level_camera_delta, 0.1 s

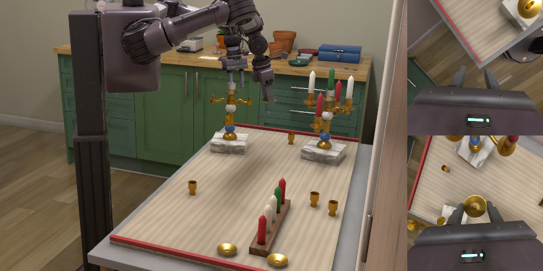R 247 475 1704, 25 97 4, 18 0 -98, 53. L 157 530 2116, 11 97 -21, -88 0 -47, 44. Base. Camera 729, 0 34 94, 100 -1 0

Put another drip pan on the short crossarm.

R472486542500483500492 L500500500 B500500500
